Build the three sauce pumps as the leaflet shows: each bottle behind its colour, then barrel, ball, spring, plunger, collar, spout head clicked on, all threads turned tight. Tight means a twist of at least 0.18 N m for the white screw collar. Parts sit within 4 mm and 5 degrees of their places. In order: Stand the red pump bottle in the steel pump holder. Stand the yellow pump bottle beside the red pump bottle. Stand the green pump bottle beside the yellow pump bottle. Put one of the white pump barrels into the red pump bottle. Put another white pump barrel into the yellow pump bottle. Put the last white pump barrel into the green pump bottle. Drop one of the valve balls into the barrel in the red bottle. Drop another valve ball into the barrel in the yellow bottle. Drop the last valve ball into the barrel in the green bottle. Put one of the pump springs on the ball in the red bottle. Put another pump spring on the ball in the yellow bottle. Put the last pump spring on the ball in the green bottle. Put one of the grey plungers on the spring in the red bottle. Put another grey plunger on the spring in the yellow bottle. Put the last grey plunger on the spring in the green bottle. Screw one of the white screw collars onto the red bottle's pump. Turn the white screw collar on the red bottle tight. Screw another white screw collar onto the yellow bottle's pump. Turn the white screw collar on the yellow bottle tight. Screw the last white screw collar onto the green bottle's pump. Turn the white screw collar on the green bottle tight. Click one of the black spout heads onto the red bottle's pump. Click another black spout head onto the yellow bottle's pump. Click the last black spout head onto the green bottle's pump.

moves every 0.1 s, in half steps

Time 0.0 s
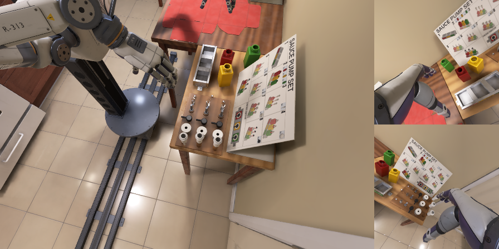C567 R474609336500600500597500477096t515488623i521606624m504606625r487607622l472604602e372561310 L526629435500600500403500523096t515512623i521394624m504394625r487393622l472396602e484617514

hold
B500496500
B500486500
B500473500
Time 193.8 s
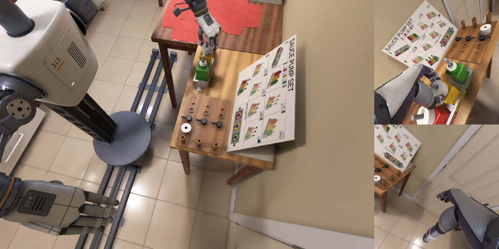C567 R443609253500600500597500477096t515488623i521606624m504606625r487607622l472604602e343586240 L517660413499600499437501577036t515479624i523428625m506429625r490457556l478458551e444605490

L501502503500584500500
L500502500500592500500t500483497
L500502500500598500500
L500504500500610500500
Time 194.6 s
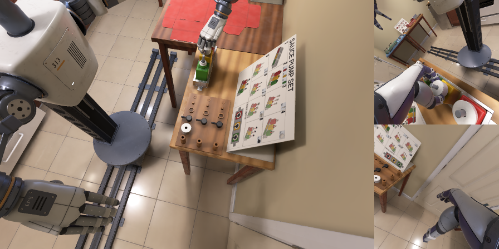C567 R443609253500600500597500477096t515488623i521606624m504606625r487607622l472604602e343586240 L517660413499600500573501568036t514479624i523429625m506428625r490457556l478458551e466611466

L500504500503624499500e547496395
L498504499503610499500e533470409
L500502500504596500500e518444421
L499502502504584500500e511442435
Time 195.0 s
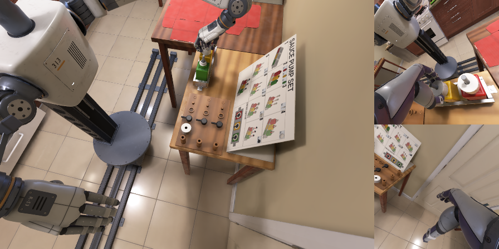C567 R443609253500600500597500477096t515488623i521606624m504606625r487607622l472604602e343586240 L517660413500600500600500501036t514480624i523429625m506429625r490457556l478458551e472606448

L501502503504554500500
L501502503503524499500e502482482
hold
hold
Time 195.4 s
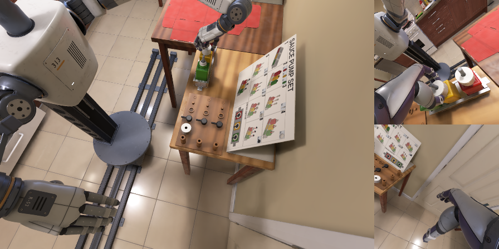C567 R443609253500600500597500477096t515488623i521606624m504606625r487607622l472604602e343586240 L517660413500600501599500483036t514480624i523429625m506429625r490457556l478458551e473601443

hold
Lt502486497i500506499m500506498
L500500500t501495499i500502499m500502499
Lt500501500i500499500m500499500
L499500502502492501500t500503500i499497500m500497500
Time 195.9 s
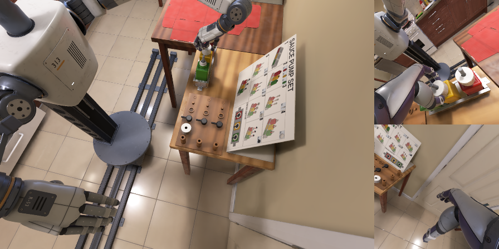C567 R443609253500600500597500477096t515488623i521606624m504606625r487607622l472604602e343586240 L517660413500600501599500483038t514481624i524428625m506428625r490457556l478458551e473601443

L501500503500450500500t500505500i499495500m500495500
L502500501500406500500t500505500i500493500m500493500r500500503l500500502e487508549
L501500503500380500500r500502506l501502505
L501500503500374500500t501501500r500501504l500501503
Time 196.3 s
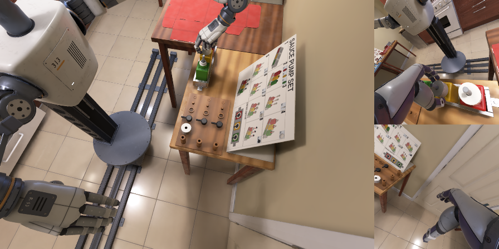C567 R443609253500600500597500477096t515488623i521606624m504606625r487607622l472604602e343586240 L517660413499600502589500546050t514486624i524421625m506421625r490458560l478460554e471602451

L501498503498374499500r500502505l501502505e450516618
L500496500498374499500r500501504l501501504
L500496500498374499500r500502503l501501503
L500496500498376499500r500500502l500500502e424490599
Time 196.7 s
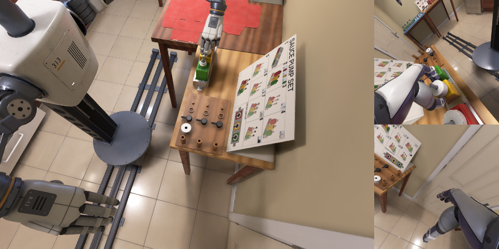C567 R443609253500600500597500477096t515488623i521606624m504606625r487607622l472604602e343587240 L517660413498600501522499598050t515486624i524421625m506420625r490460564l479461559e460604474

L500498500498384499500r500500502l500500501
L500498500497392498500e438478560
L500498500497404498500
L501496498498418496500
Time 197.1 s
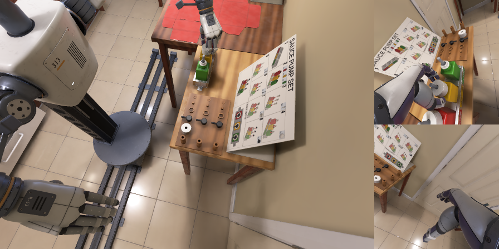C567 R443609253500600500597500477096t515488623i521606624m504606625r487607622l472604602e343586240 L517660413498600499452500587050t515486624i524421625m506420625r490460566l478461560e447600487

L499498497499428497500e475462510
L498500499500430500500
L498500499500430500500e493484500
L500500500500430500500e501510503
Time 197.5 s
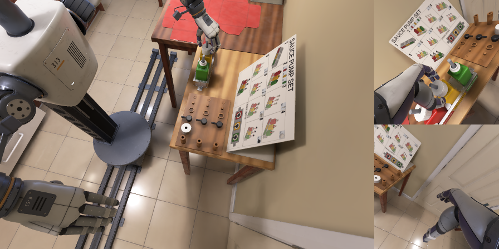C567 R443609253500600500597500477096t515488623i521606624m504606625r487607622l472604602e343586240 L517660413499600499416500554050t515486624i524421625m506420625r490460566l478461560e444594488

L502500501500428500500e509522501
L502500501500422500500e524528489
L503500499500406500500e541530474
L501498498500390500500
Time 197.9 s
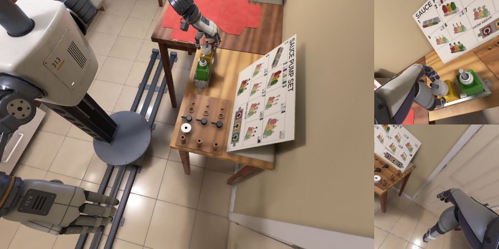C567 R443609253500600500597500477096t515488623i521606624m504606625r487607622l472604602e343586240 L517660413500600498400500498050t515486624i524421625m506420625r490460566l478461560e448599486

L501500498500382500500
L501500498503376499500
L499502497502374501500e568470391
L499500497502374501500
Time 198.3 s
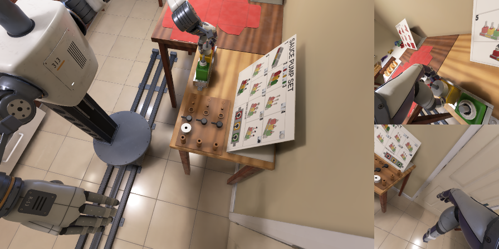C567 R443609253500600500597500477096t515488623i521606624m504606625r487607622l472604602e343586240 L517660413502600498436500423050t515486624i524421625m506420625r490460566l478461560e461596469

L500498500502374501500e551490399
L497502501501374503500e541492403
L498500499501374503500e530482405
L498500499501390503500e523490424
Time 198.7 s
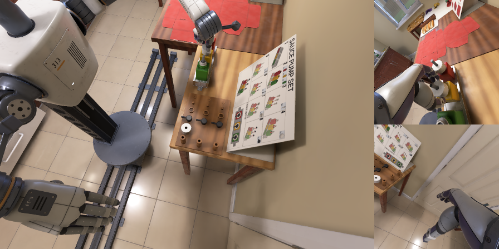C567 R443609253500600500597500477096t515488623i521606624m504606625r487607622l472604602e343586240 L517660413502600501518500402051t515486624i524421625m506420625r490460566l478461560e469593450

L499496497501432503500
hold
hold
hold
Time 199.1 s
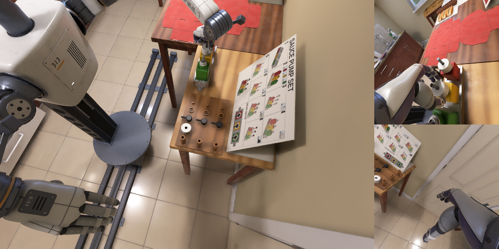C567 R443609253500600500597500477096t515488623i521606624m504606625r487607622l472604602e343586240 L517660413501600501537501407051t515486624i524421625m506420625r490460566l478461560e470593445

L500502500t500497500i500502500m501502500
Lt500495500i500505500m501505500
Lt500495500
Lt500496500i500504500m500505500
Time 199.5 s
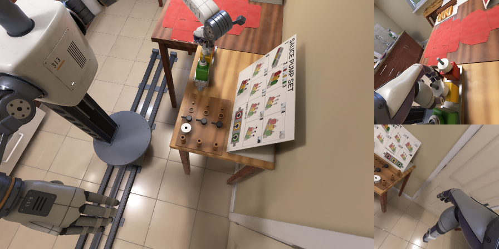C567 R443609253500600500597500477096t515488623i521606624m504606625r487607622l472604602e343586240 L517660413501600501537501407042t515482624i524425625m507425625r490460566l478461560e470593445

L500500500t500496500i500504500m500505500
Lt500496500i500504500m500505500
Lt500501500i500504500m500505500
L500500500500508500500t500497499i500501500m500501499
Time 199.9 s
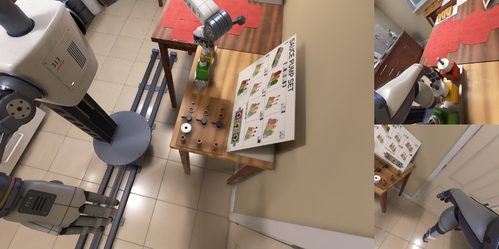C567 R443609253500600500597500477096t515488623i521606624m504606625r487607622l472604602e343586240 L517660413501600501536501407039t515482625i524428625m507429625r490460566l478461560e470593445

L500500500500548500500t501489498i500503500m499503499r500500498l501500498
L502502501498592499500t501481496i499505499m499505498r500500497e477474542
L500500500498620499500t501482496i499507498m500507498l501500497
L499500502501624498500t501483496i499509498m500509497r500500497l501500497
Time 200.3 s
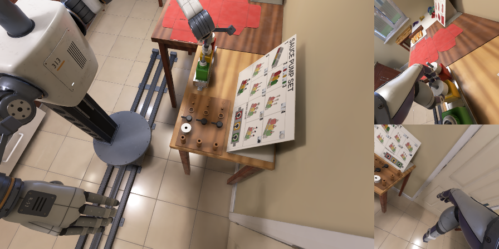C567 R443609253500600500597500477096t515488623i521606624m504606625r487607622l472604602e343587240 L517660413501600500474500404036t516479624i524427625m506428625r490460563l479461557e467589452

L499500502501624498500m500509498r500500497e455492592
L500502500500624500500t500484497l500500498e450518606
L500500500500624500500t500483497r500500497l500500498
L502500501498624499500
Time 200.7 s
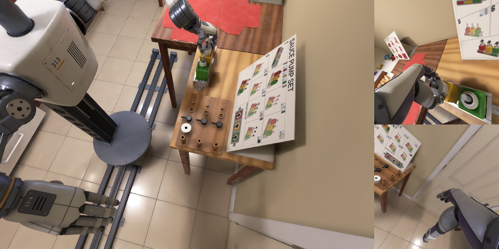C567 R443609253500600500597500477096t515488623i521606624m504606625r487607622l472604602e343586240 L517660413501600500409501459036t516479624i524428625m506429625r490460560l479461554e457592472

L500500500498618499500r500499497l500499498
L500502500498608499500e443534570
L500502500498598499500
L502502501497588501500t499483496r500499498l500499498
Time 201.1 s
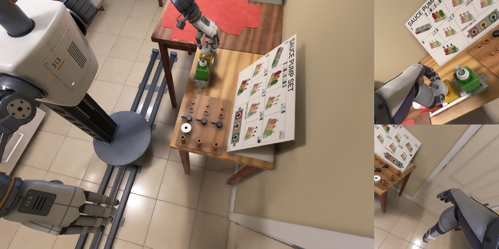C567 R443609253500600500597500477096t515488623i521606624m504606625r487607622l472604602e343587240 L517660413501600499405501531035t516479624i524428625m506429625r490459558l479460553e446599487

L502502501499582502500
L502502501499580502500
L502502501499580502500e503536507
L502502501497580501500r500498499l500499500e517548496
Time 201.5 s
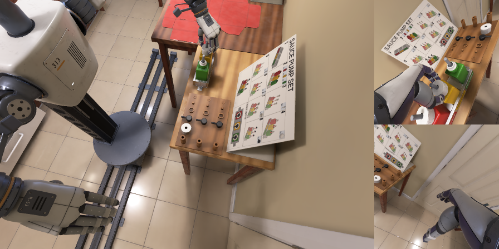C567 R443609253500600500597500477096t515488623i521606624m504606625r487607622l472604602e343586240 L517660413499600499436500577035t515479624i524428625m506429625r490458556l478459551e445604490

L501502503500584500500
L499502502500592500500
L498502499500600500500
L500502500500610500500
